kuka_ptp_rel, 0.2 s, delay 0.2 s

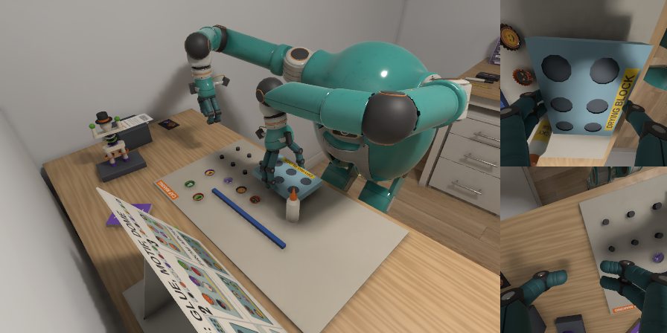R joints 101 97 -56 118 109 -97 -27, 424 -322 118, -1 0 -100, 24 97 0, 41, tips 0 -30 129, 12 29 131, -12 29 131. L joints 127 35 -82 105 -76 97 -84, 398 3 50, 0 25 -97, -100 0 0, 106, tips 0 63 146, 12 -60 147, -12 -60 147. Torso joints 382. Base. Camera 880 443 557, -51 -63 -59, -75 66 -5

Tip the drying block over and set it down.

R: GRIP(41.7)
L: PTP_REL {A1 -2.07, A2 3.62, A3 3.45, A4 2.76, A5 -0.74, A6 -4.86, A7 -0.61}
L: GRIP(91.1)
